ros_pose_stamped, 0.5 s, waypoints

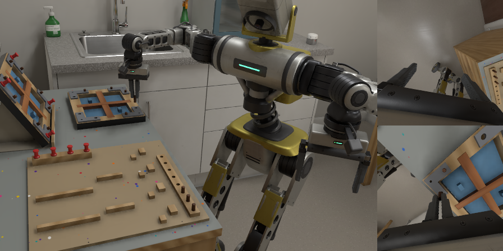R 153 -477 97, -6 -2 -100, 60 -80 -2, 8. L 330 370 204, 0 0 -100, 42 -91 0, 110. Base. Camera 1069 597 671, -68 -58 -45, -67 74 6
right_pose: {position: {x: 0.1534, y: -0.4775, z: 0.0972}, orientation: {x: -0.948, y: -0.317, z: 0.033, w: 0.000}}
right_gripper: {position: 0.0084}
left_pose: {position: {x: 0.3296, y: 0.3696, z: 0.2042}, orientation: {x: -0.976, y: -0.217, z: 0.000, w: 0.000}}
left_gripper: {position: 0.1100}
base: {forward: 0.0000, left: 0.0000, turn_left: 0.000}

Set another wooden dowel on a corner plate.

right_pose: {position: {x: 0.1391, y: -0.4888, z: 0.0821}, orientation: {x: -0.955, y: -0.295, z: 0.036, w: -0.009}}
right_gripper: {position: 0.0001}
left_pose: {position: {x: 0.3304, y: 0.3695, z: 0.2041}, orientation: {x: -0.976, y: -0.217, z: 0.001, w: 0.000}}
base: {forward: -0.0005, left: 0.0000, turn_left: 0.000}
